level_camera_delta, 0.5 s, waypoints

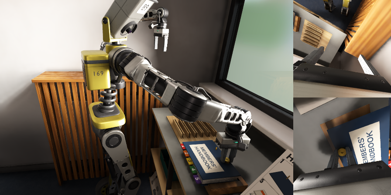R 358 501 542, 0 100 0, -100 0 -3, 23. L 93 122 1131, 0 100 0, -42 0 91, 110. Base. Camera 590, 1 39 92, 100 -4 0

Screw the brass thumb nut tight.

R500500499500628500477 L500500500 B500500500
